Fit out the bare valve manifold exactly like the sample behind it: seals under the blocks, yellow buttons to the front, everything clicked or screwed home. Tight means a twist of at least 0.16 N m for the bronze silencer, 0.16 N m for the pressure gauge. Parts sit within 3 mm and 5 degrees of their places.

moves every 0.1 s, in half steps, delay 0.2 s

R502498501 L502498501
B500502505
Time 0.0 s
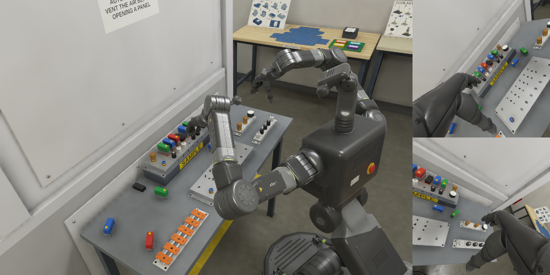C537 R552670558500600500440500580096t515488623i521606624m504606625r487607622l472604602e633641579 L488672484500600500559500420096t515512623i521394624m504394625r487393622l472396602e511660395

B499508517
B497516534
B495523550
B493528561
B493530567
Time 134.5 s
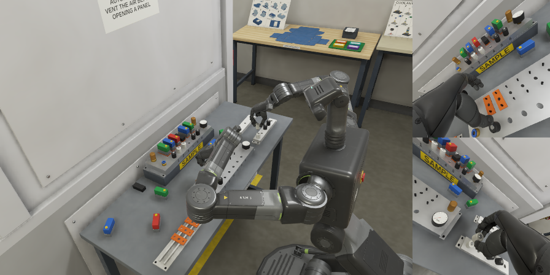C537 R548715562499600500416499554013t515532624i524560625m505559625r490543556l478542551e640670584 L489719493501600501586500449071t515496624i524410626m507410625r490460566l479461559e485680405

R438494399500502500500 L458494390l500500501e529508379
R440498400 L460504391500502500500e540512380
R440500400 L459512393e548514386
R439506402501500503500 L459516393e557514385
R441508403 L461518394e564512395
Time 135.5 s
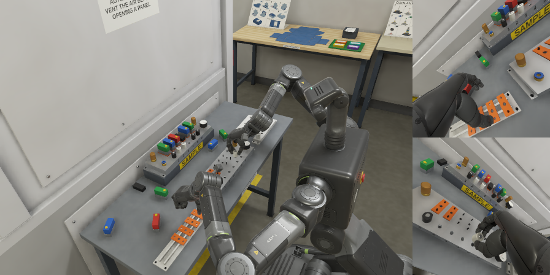C537 R516718512499600501417499556013t515532624i524560625m505559625r490543556l478542551e578655565 L468724439500600501585500448072t515497624i524410626m507410625r490460566l478461560e511684350

R455520425 L467520413
R472524452 L479526440
R488530479 L491528472
R499522497 L499520493
L502508501
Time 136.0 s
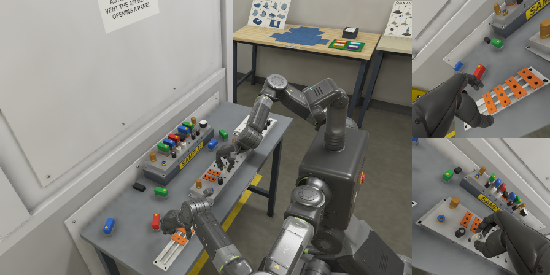C537 R506724496499600501417499556013t515532624i524560625m505559625r490543556l478542551e564658551 L460731421501600500585500447072t515497624i524410626m507410625r490460566l478461560e523684341

hold
R503498499
hold
hold
hold
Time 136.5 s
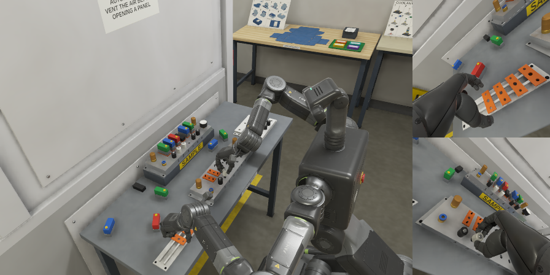C537 R506725496499600501417498556013t515532624i524560625m505559625r490543556l478542551e563659551 L460732421500600500585500447072t515497624i524410626m507410625r490460566l478461560e523684341

R505498504 L503496503
R504498506 L505496504
R505498504502502501500
hold
R503498499500500500500
hold
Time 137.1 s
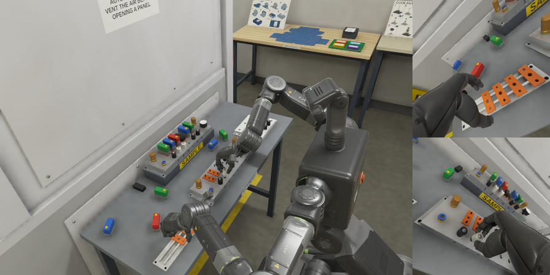C537 R506726496498600501417498556013t515532624i524560625m505559625r490543556l478542551e563659551 L461732421500600500585500447072t515497624i524410626m507410625r490460566l478461560e523684341

L502498501
R500502500 L499506502
R500508500 L497514501
R500512500 L499522502
R500512500t502524491i497486494 L502524501t500496500i500503500m500503500
